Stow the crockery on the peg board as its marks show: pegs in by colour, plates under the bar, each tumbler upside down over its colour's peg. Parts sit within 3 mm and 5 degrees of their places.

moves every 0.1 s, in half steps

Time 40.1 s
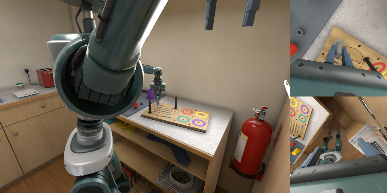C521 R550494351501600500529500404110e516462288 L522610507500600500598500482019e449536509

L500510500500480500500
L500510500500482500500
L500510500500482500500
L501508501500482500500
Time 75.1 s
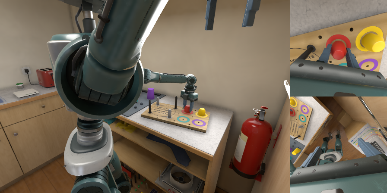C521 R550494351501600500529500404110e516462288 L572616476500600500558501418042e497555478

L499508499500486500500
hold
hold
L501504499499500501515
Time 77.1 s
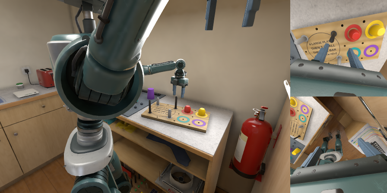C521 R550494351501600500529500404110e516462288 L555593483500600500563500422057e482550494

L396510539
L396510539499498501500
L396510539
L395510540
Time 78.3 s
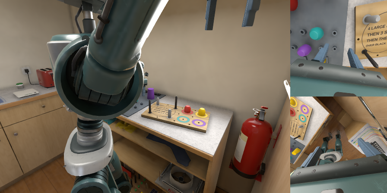C521 R550494351501600500529500404110e516462288 L486599508500600500564500423057e422509507

L396508539
L396508539
L397510540
L404510539
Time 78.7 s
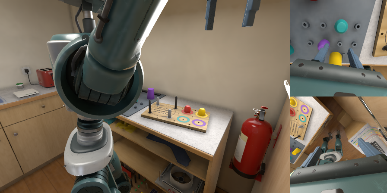C521 R550494351501600500529500404110e516462288 L467600515500600500564500423057e416492500

L419514531
L436518523
L462516515
L483512508
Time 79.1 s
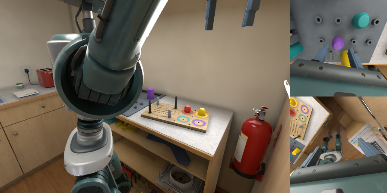C521 R550494351501600500529500404110e516462288 L453603521500600500564500423057e413489498

L494508503
hold
hold
hold
L500504500
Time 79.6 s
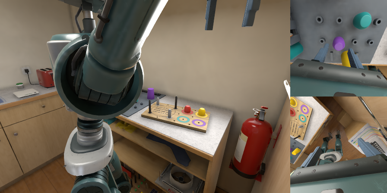C521 R550494351501600500529500404110e516462288 L452604521500600500564500423057e413490498

L500512500
L500524500
L501534499
L500538500
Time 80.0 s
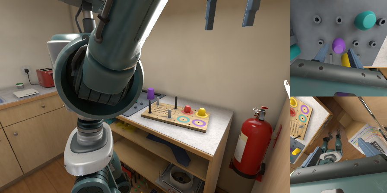C521 R550494351501600500529500404110e516462288 L452609521500600500564500423057e415493500

L500538500
L500528500
L501518501
L500510500
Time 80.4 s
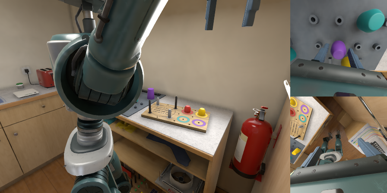C521 R550494351501600500529500404110e516462288 L452615521500600500564500423057e416497502

hold
hold
hold
L500498500500498500460
L500500500500498500460
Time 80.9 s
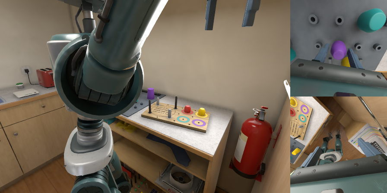C521 R550494351501600500529500404110e516462288 L452616521500600500565500424051e417497503

L500500500500500500460
L500500500500502500460
L500500500500500500490
L500500500500500500490
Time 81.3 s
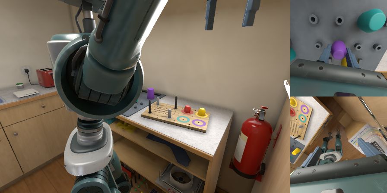C521 R550494351501600500529500404110e516462288 L452615521500600500564500424042e417497503

L500494500500500500490
L500484500
L500466500
L500446500
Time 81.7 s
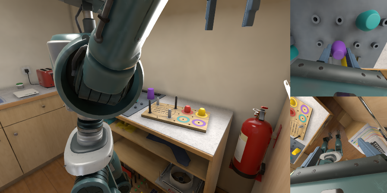C521 R550494351501600500529500404110e516462288 L452611521500600500565500424042e416495501

L503426500
L504416499
L513422490
L529436481
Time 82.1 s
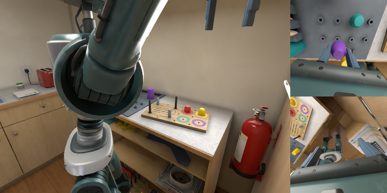C521 R550493351501600500529500404110e516462288 L454594520500600500565500424042e411484495

L552458467
L573478455500502500500
L587494444499504501500
L595500440
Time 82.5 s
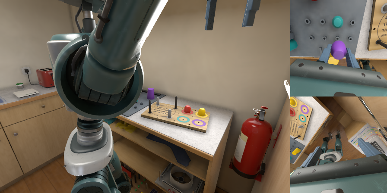C521 R550494351501600500529500404110e516462288 L470590510499600500563501422042e415484496

L597504440499502499500
L597504440500502497500
L596504438499504499500
L593504441
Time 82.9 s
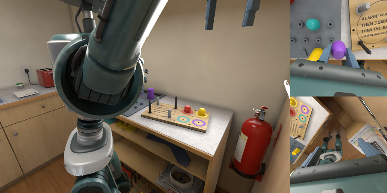C521 R550493351501600500529500404110e516462288 L490591497499600499561500421042e422500505

L589504445
L585502447500502500500e554684512
L585502447
L593502441501504499500
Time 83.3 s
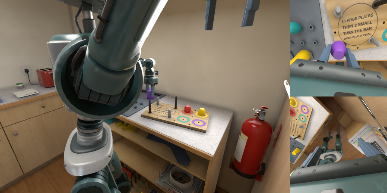C521 R550493351501600500529500404110e516462288 L506591487500600499561500421042e434536509

L595504437500504500500
L596502435
L596502435500504500500e615538467
L597504434e612504473
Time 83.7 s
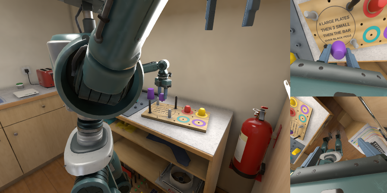C521 R550493351501600500529500404110e516462288 L526592474499600500559500419042e459554501

L597502437e605500465
L596502438499504499500e601500458
L596504438e599492452
L596504438e594490445
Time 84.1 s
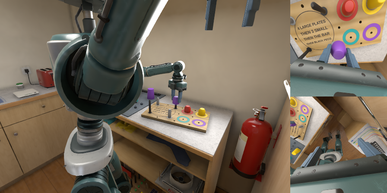C521 R550494351501600500529500404110e516462288 L547593461499600500557500418042e481553493

L596502438501502499500
L596502438501504499500
L595504440
L586512445499502499500
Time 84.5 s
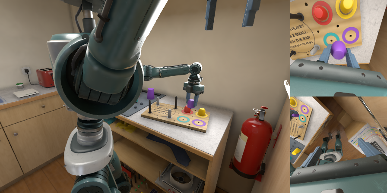C521 R550494351501600500529500404110e516462288 L570594446499600500556501417042e500550477

L572524453499502499500
L550542468499502499500
L530554482
L513562493
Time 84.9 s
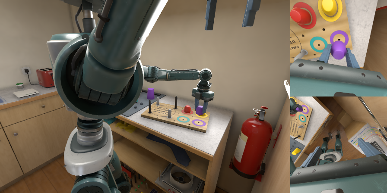C521 R550494351501600500529500404110e516462288 L579602440499600500555500416042e509549465

L503560497
L499546501
L499528501
L500512500
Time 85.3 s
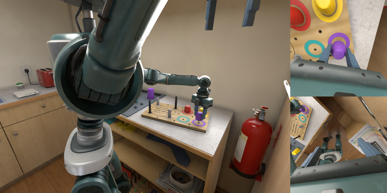C521 R550494351501600500529500404110e516462288 L579611440500600500555500416042e508553462

hold
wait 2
L500502500
L500506500
L500510500500496500500
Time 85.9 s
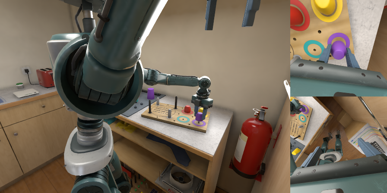C521 R550494351501600500529500404110e516462288 L579612440500600500555500416042e508553462

L500510500500488500500
L500510500500484500500
L500510500500482500500
L500510500500480500500
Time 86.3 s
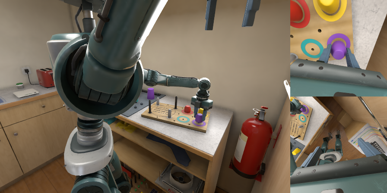C521 R550494351501600500529500404110e516462288 L579614440500600500563500423042e508554461

L500510500500480500500
L500512500500482500500
L500510500500482500500
L500510500500480500500
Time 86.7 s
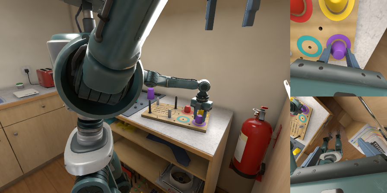C521 R550494351501600500529500404110e516462288 L579616440500600500574500432042e507555460

L500510500500480500500
L499508499500486500500
L500506500
hold
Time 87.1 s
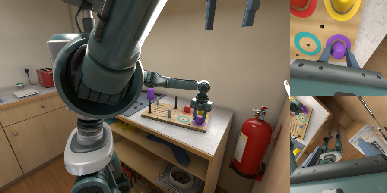C521 R550493351501600500529500404110e516462288 L579617440500600500580500440042e507556460

hold
L500500500500500500500
hold
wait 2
L501500501500500500516
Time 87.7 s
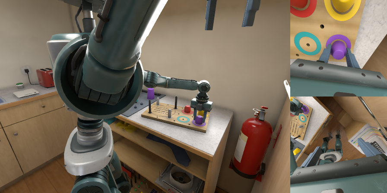C521 R550494351501600500529500404110e516462288 L579617440500600500580500440042e507556460

hold
hold
hold
hold
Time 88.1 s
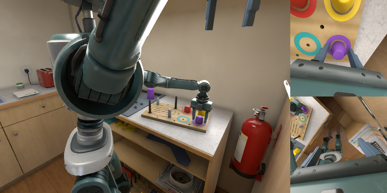C521 R550494351501600500529500404110e516462288 L580617440500600500580500440058e507556460

L499494499
L499486499
L499468501
L496450504
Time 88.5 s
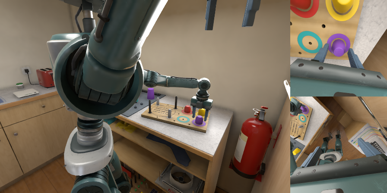C521 R550494351501600500529500404110e516462288 L579612440500600500580500440058e507555461

L483444514499500501500
L467448526
L448466544
L431482558
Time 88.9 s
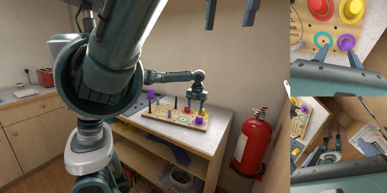C521 R550494351501600500529500404110e516462288 L571603447500600500580500440058e502555470

L418494568500498500500
L414498572e419510578
L412502573e415502573
L412502573e412496568
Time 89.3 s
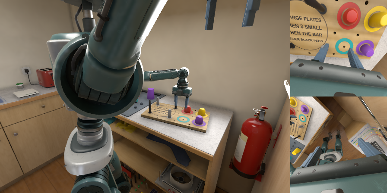C521 R550493351501600500529500404110e516462288 L553602462501600500581500441058e486557487

L412500573500498503500
L412500573
L412500573
L412500573
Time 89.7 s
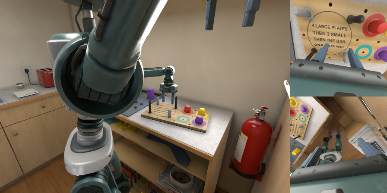C521 R550494351501600500529500404110e516462288 L534602478500600500581500441058e466555499

L414500572500498500500
L414500572
L412500573
L412500573
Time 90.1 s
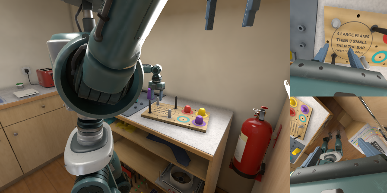C521 R550494351501600500529500404110e516462288 L515602493500600500582500442058e445544507

L412500573500498500500
L414500572
L414498572
L412498573
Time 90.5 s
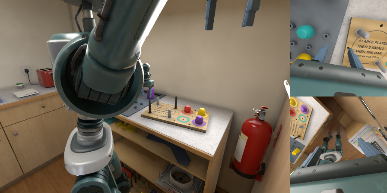C521 R550494351501600500529500404110e516462288 L499602506500600500582500443058e428524509

L414500575
L415502573500498500500e472418485
L428506561e475446485
L441510548
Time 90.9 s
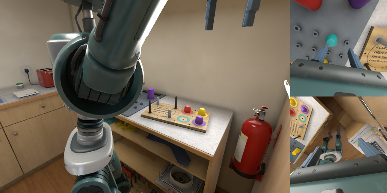C521 R550494351501600500529500404110e516462288 L482602521500600500582500443058e421506506

L461512532
L480512517
L494508506
hold
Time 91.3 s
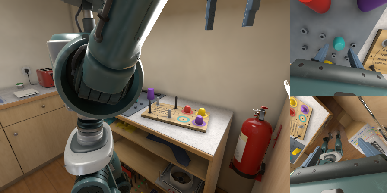C521 R550493351501600500529500404110e516462288 L477605526500600499582500443058e421504506

L500500500
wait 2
L500504500
L500510500
L500522500
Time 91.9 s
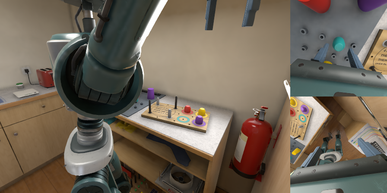C521 R550494351501600500529500404110e516462288 L477606526500600500582500443058e421505506

L500532500
L500538500
L500538500
L501532499
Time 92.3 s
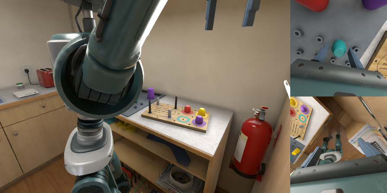C521 R550494351501600500529500404110e516462288 L476613526500600499582500443058e422510507

L500522500
L500510500
hold
hold
L500500500500500500460
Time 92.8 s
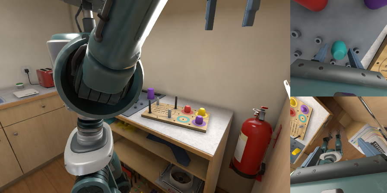C521 R550494351501600500529500404110e516462288 L477616526500600500582500443058e423512508

L500500500500500500460
L500500500500500500460
L500500500500500500460
L500500500500500500490
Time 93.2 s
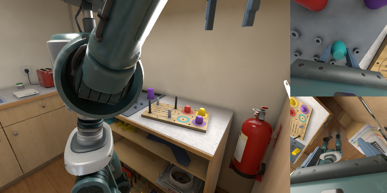C521 R550494351501600500529500404110e516462288 L477616526500600500582500443042e423512508

L500500500500500500490
L500496500500500500490
L500486500
L501470499
L503452497
